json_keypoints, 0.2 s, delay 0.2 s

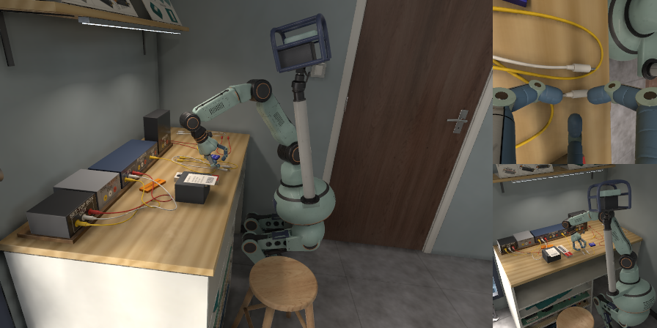R 336 190 35, -49 -27 -83, -78 56 28, 32, tips 0 -24 133, 21 12 133, -21 12 132. Base. Camera 155 1435 569, 4 -92 -39, -99 -7 7
{"arm": {"points": [394.9, 221.9, 134.8, 356.0, 175.1, 28.1, 315.3, 204.7, 42.9], "thumb": [0.0, -24.3, 132.7], "index": [21.0, 12.2, 132.7], "middle": [-20.7, 12.1, 132.4]}, "base": [0.0, 0.0, 0.000]}

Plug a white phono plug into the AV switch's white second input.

{"arm": {"points": [379.9, 214.6, 111.0, 335.6, 172.6, 6.0, 306.0, 195.0, 16.6], "thumb": [0.0, -17.3, 132.7], "index": [13.8, 8.2, 132.8], "middle": [-14.6, 8.0, 132.4]}, "base": [-0.1, 0.0, 0.000]}
